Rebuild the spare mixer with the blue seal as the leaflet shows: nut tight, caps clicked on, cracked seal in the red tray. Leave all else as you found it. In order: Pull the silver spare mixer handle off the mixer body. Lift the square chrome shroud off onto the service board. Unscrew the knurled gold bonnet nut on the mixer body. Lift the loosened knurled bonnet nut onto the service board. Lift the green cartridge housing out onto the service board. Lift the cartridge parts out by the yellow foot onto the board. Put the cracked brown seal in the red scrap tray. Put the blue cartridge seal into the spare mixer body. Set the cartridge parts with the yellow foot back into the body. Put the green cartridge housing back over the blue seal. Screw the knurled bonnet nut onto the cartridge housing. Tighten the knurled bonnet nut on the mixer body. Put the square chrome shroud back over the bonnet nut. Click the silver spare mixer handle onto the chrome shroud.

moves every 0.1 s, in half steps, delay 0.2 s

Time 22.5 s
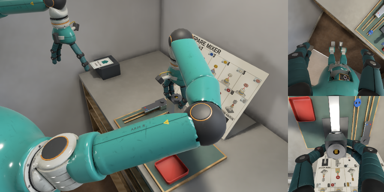C538 R524632412500600500450500587042t500471645i512530646m488530646e528588338 L426608440500600500590500455126t500575645i512426647m488426647e353563449

R498430499
R500430500e489474517
R503438499498500499500
R517456489
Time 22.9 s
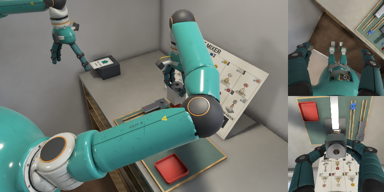C538 R524618412500600501450499587042t500471645i512530646m488530646e527584340 L426608440500600500590500455126t500575645i512426647m488426647e353563449

R536478478
R560508465
R577534457
R577558457
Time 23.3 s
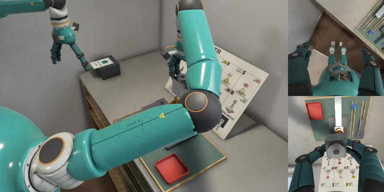C538 R529610409500600500450500587042t500471645i512530646m488530646e525581341 L426608440500600500590500455126t500575645i512426647m488426647e353563449

R566572463
R553584469
R544594474
R533600481e503512471
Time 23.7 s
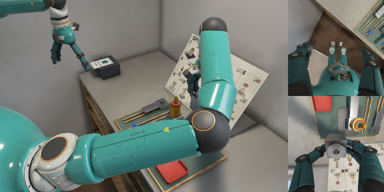C538 R545624400500600500450500587042t500471645i512530646m488530646e528586331 L426608440500600500590500455126t500575645i512426647m488426647e353563449

R525600486
R516592491
R508586495
R503560497
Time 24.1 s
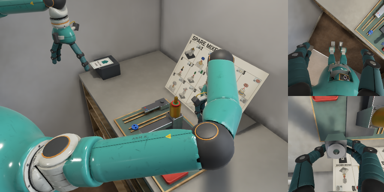C538 R552646396500600500450500587042t500471645i512530646m488530646e529590325 L426608440500600500590500455126t500575645i512426647m488426647e352563449

R501534498
R500514500
R500506500
hold
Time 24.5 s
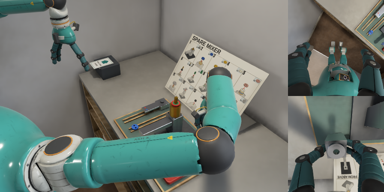C538 R553658395500600500450500587042t500471645i512530646m488530646e529593324 L426608440500600500590500455126t500575645i512426647m488426647e352563449

hold
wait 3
R499514502
R499528502
R500524500
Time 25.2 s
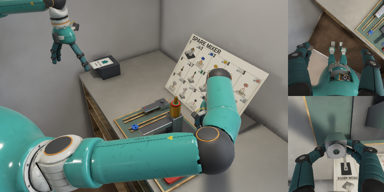C538 R553658395500600500450500587042t500471645i512530646m488530646e529593324 L426608440500600500590500455126t500575645i512426647m488426647e353563449

R500512500t500517496i500486497m500486497
R499504502t500506499i500495499m500495499
Rt500499500i500501500m500501500
R500500500t500498500i500502500m500502500
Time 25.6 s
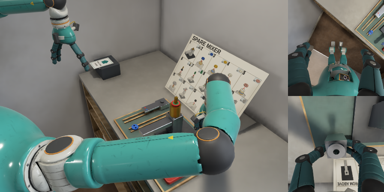C538 R553663395500600500450500587042t500470645i512530647m488530647e530594325 L426608440500600500590500455126t500575645i512426647m488426647e353563449

Rt500498500i500504500m500504500
Rt500497500i500504500m500505500
Rt500493500i500506500m500506500
hold
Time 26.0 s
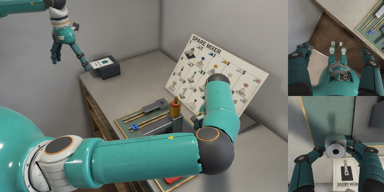C538 R552663395500600500450500587048t500467646i512532647m488533647e530594325 L426608440500600500590500455126t500575645i512426647m488426647e353563449

Rt500496500
hold
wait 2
R500466500
R500430500t500504500i500496500m500496500
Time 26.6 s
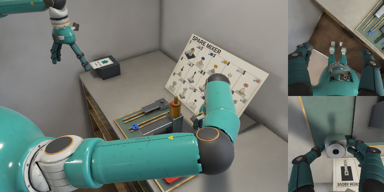C538 R552663395500600500450500587059t500461646i512537647m488537647e530594325 L426608440500600500590500455126t500575645i512426647m488426647e353563449

R492408503i500497500m500497500
R482404508t500511498i500492499m500492499
R470404516t500503500i500498500m500498500
R459410523t500510498i500492499m500492499
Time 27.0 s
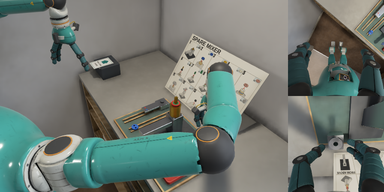C538 R552651396500600500450500587055t500464646i512535647m488535647e529592324 L426608440500600500590500455126t500575645i512426647m488426647e353563449

R448418529t500498501i500501501m500501501e494476528
R440426533
R430436537t500495501
R427450540i500501500m500501500
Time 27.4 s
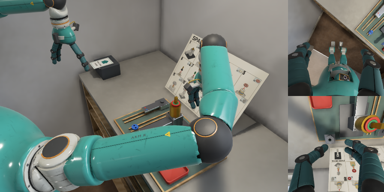C538 R543631400500600500450500587041t500472645i512530646m488530646e528588329 L426608440500600500590500455126t500575645i512426647m488426647e353563449

R434472539
R447494531
R468508517
R486514508
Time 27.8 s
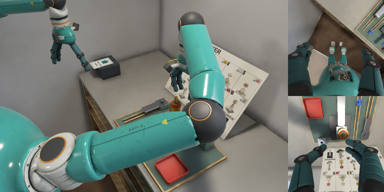C538 R528620409501600500450501587048t500467646i512532647m488532647e527584337 L426608440500600500590500455126t500575645i512426647m488426647e353563449

R495512502
R497508501
hold
hold
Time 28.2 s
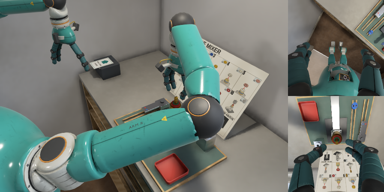C538 R524622411500600500450500587048t500467646i512532647m488532647e527585340 L426608440500600500590500455126t500575645i512426647m488426647e353563449

hold
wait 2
R502528501
R502556501
R502570501
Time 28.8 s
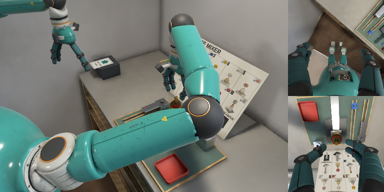C538 R524622411500600500450500587048t500467646i512532647m488532647e527585340 L426608440500600500590500455126t500575645i512426647m488426647e353563449

R502566501
R500548500
R500526500e500498494
R500510500e499494497
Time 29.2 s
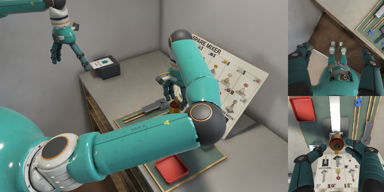C538 R524636412500600500450500587048t500467646i512532647m488532647e528589338 L426608440500600500590500455126t500575645i512426647m488426647e353563449

hold
hold
Rt500505500i500495500m500495500
hold
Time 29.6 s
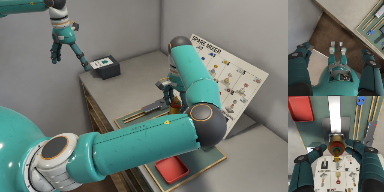C538 R524639412500600500450500587048t500467646i512532647m488532647e528589337 L426608440500600500590500455126t500575645i512426647m488426647e353563449

Rt500505500i500495500m500495500
Rt500505500i500495500m500495500
Rt500505500i500495500m500495500
Rt500501500i500499500m500499500
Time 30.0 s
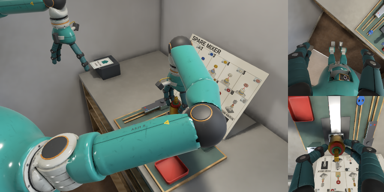C538 R524639412500600500450500587039t500472646i512527647m488528647e528589337 L426608440500600500590500455126t500575645i512426647m488426647e353563449

Rt500513496i500490497m500490497
Rt500526489i500480493m500479493
Rt500535483i500472489m500472489
Rt500534483
Rt500534483i500472489m500472489
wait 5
R500496500
hold
hold
R499496502500474500500
R499496502500446500500
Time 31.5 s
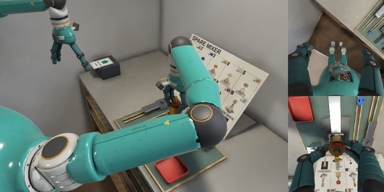C538 R524640412500600500450500587032t500475645i512525646m488525646e528589337 L426608440500600500590500455126t500575645i512426647m488426647e353563449

R498498499500420500500
R498498499500402500500
R498498499500396500500
R498498499500394500500e499498502
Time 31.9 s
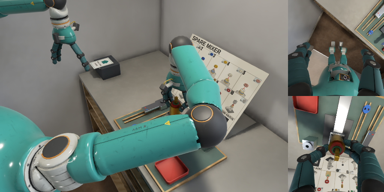C538 R524639412500600500423500564032t500476645i512525646m488524646e528589337 L426608440500600500590500455126t500575645i512426647m488426647e353563449

R498498499500394500500
R499498497500394500500
R499498497500396500500
R499498497501394498500
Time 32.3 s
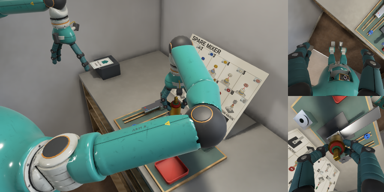C538 R524639412500600500400500491032t500476645i512525646m488524646e528590338 L426608440500600500590500455126t500575645i512426647m488426647e353563449

R499498497501394498500e500500500
R501498498498398499500
R501498498498410499500
R501498498500424500500t500526489i500478493m500479493
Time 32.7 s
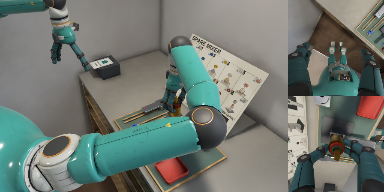C538 R524639412500600501436501423032t500475645i512525646m488524646e529591338 L426608440500600500590500455126t500575645i512426647m488426647e353563449

R501498498500450500500t500509497i500492498m500493498
R503498499500476500500t500499500i500501500m500501500
R503498499500490500500t500498500i500502500m500502500
Rt500497500i500503500m500503500
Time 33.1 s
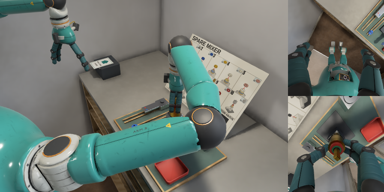C538 R524639412500600500486500401033t500475645i512525647m488524646e529592338 L426608440500600500590500455126t500575645i512426647m488426647e353563449

Rt500497500i500503500m500503500
hold
Ri500502500m500502500
Rt500499500m500502500
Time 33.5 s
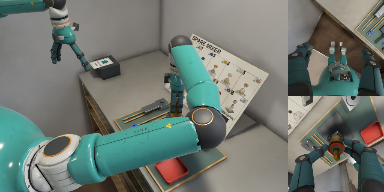C538 R524639412500600500491500400041t500470645i512529647m488528647e529592338 L426608440500600500590500455126t500575645i512426647m488426647e353563449

R498502499
Rt500499501
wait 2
R500500500500530500500t500499500e498492499
R500500500500560500500
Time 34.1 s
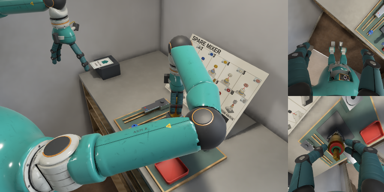C538 R524639412500600500491500400044t500469646i512530647m488530647e529592338 L426608440500600500590500455126t500575645i512426647m488426647e353563449

R502500501500586500500
R503500499500604500500
R501500498500614500500
R501500498500614500500e498492499
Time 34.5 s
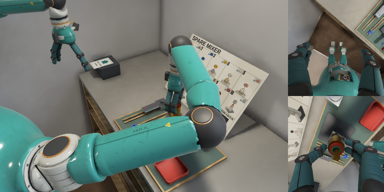C538 R524639412500600500444500417045t500468646i512530647m488530647e529591338 L426608440500600500590500455126t500575645i512426647m488426647e353563449

R500500500500614500500
R500500500500614500500
R501500498500614500500
R501500498500614500500e498492499
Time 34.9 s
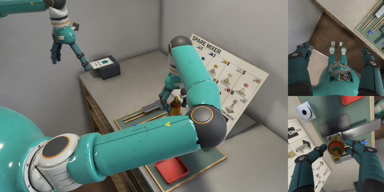C538 R524639412500600500401500489045t500468646i512530647m488530647e529590337 L426608440500600500590500455126t500575645i512426647m488426647e353563449

R500500500500614500500
R498500499500614500500
R498500499499614502500
R500500500500614500500e499496497
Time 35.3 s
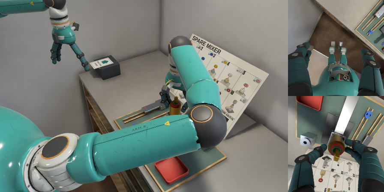C538 R524639412500600500427500568045t500468646i512530647m488530647e528589337 L426608440500600500590500455126t500575645i512426647m488426647e353563449

R500500500500614500500
R498500499500614500500
R498500499500614500500e498494499
R500500500500614500500
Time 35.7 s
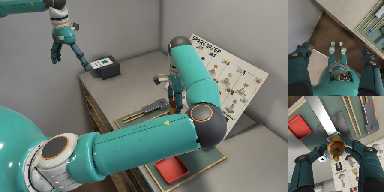C538 R524639412500600500503500600045t500468646i512530647m488530647e528589337 L426608440500600500590500455126t500575645i512426647m488426647e353563449

R500498500500614500500
R500500500500614500500
R499500502500614500500e497492501
R499500502500614500500
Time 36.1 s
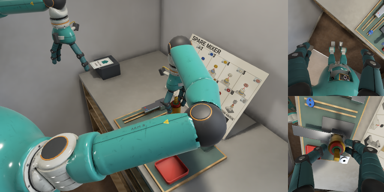C538 R524639412500600500578500563045t500468646i512530647m488530647e528588337 L426608440500600500590500455126t500575645i512426647m488426647e353563449

R499500502502614501500
R500500500500614500500
R500500500500614500500e498492499
R499500502500612500500t500504500i500496500m500496500
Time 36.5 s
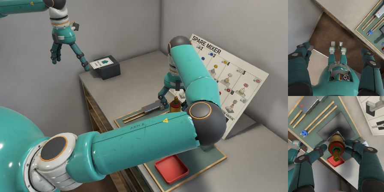C538 R524639412500600500598500482045t500468646i512530647m488530647e528587337 L426608440500600500590500455126t500575645i512426647m488426647e353563449

R500500500500600500500t500505500i500495500m500495500
R502500501500584500500t500505500i500495500m500495500
R502500501500560500500t500505500i500495500m500495500
R500500500500538500500t500501500i500500499m500495500
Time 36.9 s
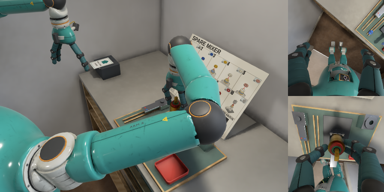C538 R524639412500600500557500418038t500472646i512527647m488527647e527586337 L426608440500600500590500455126t500575645i512426647m488426647e352562449

R500500500500518500500t500513496i500490497m500490497
R500500500t500526489i500480493m500481493
Rt500536482i500472490m500473489
Ri500474490
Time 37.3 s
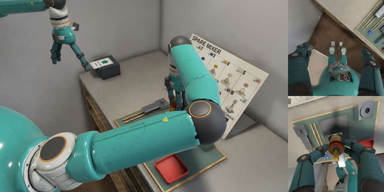C538 R524639412500600500535500406034t500473646i512525646m488524647e528586337 L426608440500600500590500455126t500575645i512426647m488426647e353562449

Ri500473490m500473489
hold
hold
R501496498
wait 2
R501496498500472500500
R500496500500440500500
R501496498500412500500e498496499
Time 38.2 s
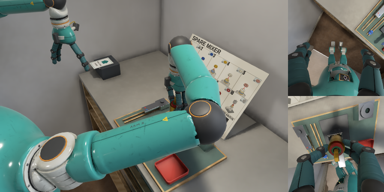C538 R524639412500600500538500407032t500475645i512524646m488524646e527586337 L426608440500600500590500455126t500575645i512426647m488426647e352562449

R501496498500394500500
R501496498502386501500
R501496498502384501500
R501496498500386500500
